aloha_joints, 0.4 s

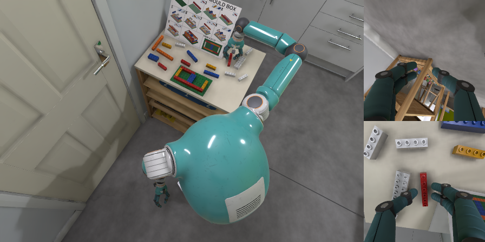R joints 105 99 -75 97 102 -83 -23, 506 -438 815, 0 1 -100, 69 72 1, 26, tips 0 -22 146, 12 22 146, -12 21 147. L joints 48 16 -123 28 -78 51 -41, 7 320 234, -68 31 -66, 1 -90 -43, 30, tips 0 24 146, 12 -23 147, -12 -23 147. Torso joints 317. Base. Camera -109 263 1828, 35 -21 -91, -48 -88 2
[0.837, 0.278, -2.148, 0.496, -1.357, 0.882, -0.722, 0.24, 0.000, 0.024, 0.146, 0.012, -0.023, 0.147, -0.012, -0.023, 0.147, 1.829, 1.729, -1.310, 1.693, 1.773, -1.455, -0.405, 0.21, 0.000, -0.022, 0.146, 0.012, 0.022, 0.146, -0.012, 0.021, 0.147, 0.317, 0.000, 0.000, 0.000]

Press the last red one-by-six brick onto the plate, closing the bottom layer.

[0.837, 0.278, -2.148, 0.497, -1.357, 0.882, -0.722, 0.24, 0.000, 0.024, 0.145, 0.012, -0.023, 0.146, -0.012, -0.023, 0.146, 1.819, 1.729, -1.313, 1.695, 1.771, -1.438, -0.403, 0.21, 0.000, -0.022, 0.145, 0.012, 0.021, 0.147, -0.012, 0.020, 0.147, 0.317, 0.000, 0.000, 0.000]
